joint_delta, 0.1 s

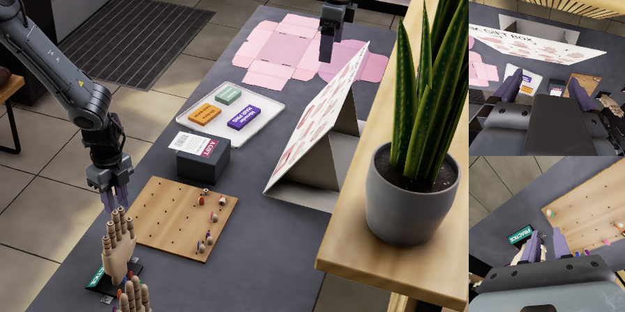R joints 1 88 -61 109 -26 -22 118, 214 -491 113, 10 -3 -99, 34 94 0, 27. L joints 44 -20 -25 66 10 -114 22, 575 -54 377, 0 0 -100, 0 -100 0, 94. Torso joints 630. Base. Camera 821 -1441 1163, -25 73 -63, 94 35 3

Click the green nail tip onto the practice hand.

R494467498483507471578500 B500500500
